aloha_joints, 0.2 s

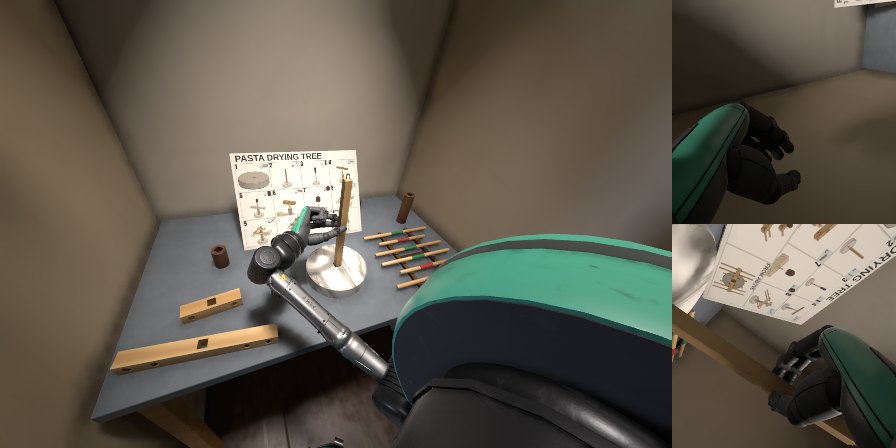R joints 12 11 -11 113 -77 -93 -25, 417 -415 187, -41 -91 0, 91 -41 -3, 13, tips 15 32 124, 23 60 125, 7 59 125, -10 43 56, -22 42 50. L joints 136 -5 -50 48 47 -108 -29, 520 18 673, 49 59 -64, -68 72 15, 20, tips 15 -30 125, 21 -64 125, 4 -64 125, -12 -65 122, -28 -67 109. Torso joints 227. Base. Head -45 31. Camera 126 -63 532, 52 -61 -60, -70 -70 10
[2.369, -0.086, -0.876, 0.831, 0.829, -1.892, -0.498, 0.20, 0.015, -0.030, 0.125, 0.021, -0.064, 0.125, 0.004, -0.064, 0.125, -0.012, -0.065, 0.122, -0.028, -0.067, 0.109, 0.213, 0.193, -0.188, 1.964, -1.352, -1.621, -0.445, 0.13, 0.015, 0.032, 0.124, 0.023, 0.060, 0.125, 0.007, 0.059, 0.125, -0.010, 0.043, 0.056, -0.022, 0.042, 0.050, 0.227, 0.000, 0.000, 0.000, -0.792, 0.545]

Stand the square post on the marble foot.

[2.371, -0.089, -0.877, 0.827, 0.828, -1.891, -0.500, 0.21, 0.015, -0.029, 0.125, 0.021, -0.065, 0.126, 0.004, -0.064, 0.125, -0.012, -0.065, 0.122, -0.027, -0.068, 0.109, 0.218, 0.194, -0.184, 1.959, -1.346, -1.619, -0.446, 0.00, 0.019, 0.053, 0.117, 0.022, 0.051, 0.122, 0.006, 0.051, 0.121, -0.010, 0.042, 0.056, -0.021, 0.041, 0.051, 0.227, 0.000, 0.000, 0.000, -0.791, 0.545]
